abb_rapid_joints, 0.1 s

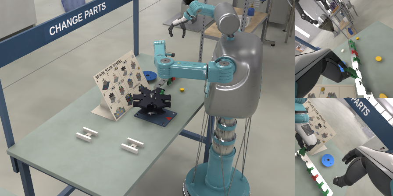R joints 100 75 -65 132 81 -91 55, 399 -299 347, 0 0 -100, 100 0 0, 60, tips 15 9 125, 21 85 125, 4 84 125. L joints 91 6 -89 82 92 -54 -11, 448 -120 193, 1 1 -100, -11 99 1, 1, tips 15 -34 124, 16 -57 125, 7 -44 63. Torso joints 371. Base. Camera -26 2002 1348, 22 -81 -54, -96 -27 1
T_ROB_R: MoveAbsJ [100.3,75.4,-65.2,132.3,80.6,-91.0,55.3], vmax, fine, tool0;
T_ROB_R: g_MoveTo 60.4;
T_ROB_R: Set_thumb [14.9,9.1,124.6];
T_ROB_R: Set_index [20.7,84.7,125.3];
T_ROB_R: Set_middle [4.2,84.4,125.4];
T_ROB_L: MoveAbsJ [90.9,6.4,-89.0,81.7,91.9,-53.7,-10.7], vmax, fine, tool0;
T_ROB_L: g_MoveTo 1.2;
T_ROB_L: Set_thumb [15.1,-34.2,123.9];
T_ROB_L: Set_index [16.0,-56.6,125.3];
T_ROB_L: Set_middle [6.8,-44.3,63.4];
Set_torso [371.0];
Set_base [0.0,0.0,0.0];

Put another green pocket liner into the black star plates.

T_ROB_R: MoveAbsJ [100.4,75.4,-65.1,132.3,80.6,-91.1,55.3], vmax, fine, tool0;
T_ROB_R: g_MoveTo 60.6;
T_ROB_R: Set_thumb [14.8,9.4,124.6];
T_ROB_R: Set_index [20.6,85.7,125.3];
T_ROB_R: Set_middle [4.2,84.2,125.4];
T_ROB_L: MoveAbsJ [95.5,14.0,-93.3,95.0,78.0,-51.6,20.7], vmax, fine, tool0;
T_ROB_L: g_MoveTo 0.0;
T_ROB_L: Set_thumb [19.1,-61.2,112.2];
T_ROB_L: Set_index [21.9,-29.0,111.5];
T_ROB_L: Set_middle [6.7,-44.3,63.2];
Set_base [0.0,0.2,0.0];
